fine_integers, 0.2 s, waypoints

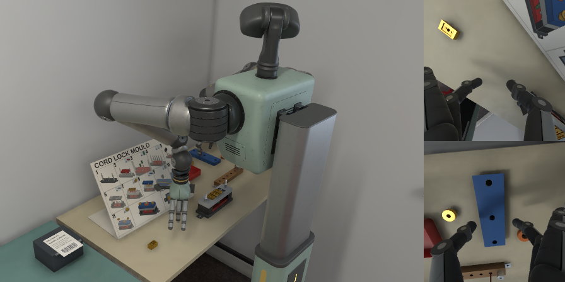R 625 -405 55, 1 -5 -100, 9 -99 5, 66, tips 0 -43 145, 23 101 131, 0 41 147, -23 102 130. L 293 103 78, -2 2 -100, 67 -74 -2, 44, tips 0 32 145, 23 -103 129, 0 -30 147, -23 -101 130. Base. Camera -600 1012 1018, 58 -69 -44, -74 -67 8
62523,-40482,5542,30871,1404,144,6603,0,-4273,14502,2303,10086,13080,0,4101,14693,-2303,10185,12992,29294,10330,7773,-29138,-11146,174,4408,0,3171,14502,2303,-10269,12915,0,-3007,14674,-2303,-10140,13033,0,0,0

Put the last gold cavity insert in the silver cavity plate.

62547,-40414,5625,30865,1393,153,6638,0,-4260,14500,2303,10318,12853,0,4135,14695,-2303,10278,12937,29100,15405,6842,-30170,-7878,150,4419,0,3200,14503,2303,-10197,12970,0,-3027,14672,-2303,-10279,12898,-6,-4,0
